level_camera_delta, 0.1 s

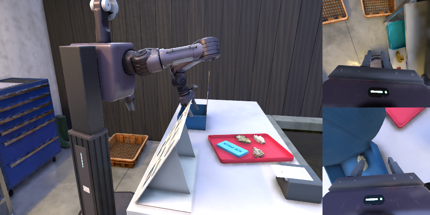R 190 423 1190, 44 90 -1, -50 24 -83, 70. L -239 513 1529, 28 95 13, 85 -17 -50, 26. Base. Camera 1342, -1 31 95, 100 2 0

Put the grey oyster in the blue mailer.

R487503465512513504500 L500500500 B500500500
